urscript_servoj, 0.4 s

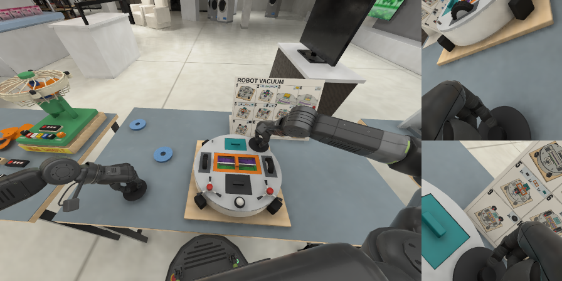R joints 67 75 -72 123 53 -64 54, 440 -305 927, -1 2 -100, 100 1 -1, 10, tips 16 30 124, 16 65 125, 6 45 63, -10 44 56, -22 42 51. L joints 81 71 -100 116 102 -42 -42, 367 227 856, 0 0 -100, -27 96 0, 9, tips 15 -30 124, 15 -65 126, 6 -44 65, -9 -41 58, -21 -40 53. Torso joints 292. Base. Head -11 46. Camera 90 -16 1381, 65 -14 -75, -20 -98 1
servoj([1.1762, 1.3102, -1.2526, 2.1537, 0.9294, -1.1138, 0.9510]) # right
rq_move(228) # right
set_thumb([0.016, 0.030, 0.124]) # right
set_index([0.016, 0.065, 0.125]) # right
set_middle([0.006, 0.045, 0.063]) # right
set_ring([-0.010, 0.044, 0.056]) # right
set_little([-0.022, 0.042, 0.051]) # right
servoj([1.4062, 1.2479, -1.7368, 2.0203, 1.7846, -0.7375, -0.7340]) # left
rq_move(232) # left
set_thumb([0.015, -0.030, 0.124]) # left
set_index([0.015, -0.065, 0.126]) # left
set_middle([0.006, -0.044, 0.065]) # left
set_ring([-0.009, -0.041, 0.058]) # left
set_little([-0.021, -0.040, 0.053]) # left
set_torso([0.292])
set_base([0.000, 0.000, 0.0000])
set_head([-0.2006, 0.8002])

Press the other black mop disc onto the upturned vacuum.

servoj([1.2114, 1.3382, -1.2249, 2.1610, 1.0036, -1.1319, 0.8920]) # right
rq_move(219) # right
set_thumb([0.016, 0.026, 0.124]) # right
set_index([0.017, 0.069, 0.125]) # right
set_ring([-0.010, 0.044, 0.055]) # right
servoj([1.5077, 1.0509, -1.7113, 2.0213, 1.6910, -0.7817, -0.4458]) # left
rq_move(255) # left
set_thumb([0.016, -0.039, 0.122]) # left
set_index([0.016, -0.057, 0.123]) # left
set_middle([0.006, -0.045, 0.064]) # left
set_ring([-0.010, -0.043, 0.056]) # left
set_little([-0.021, -0.042, 0.051]) # left
set_base([0.000, 0.000, -0.0002])
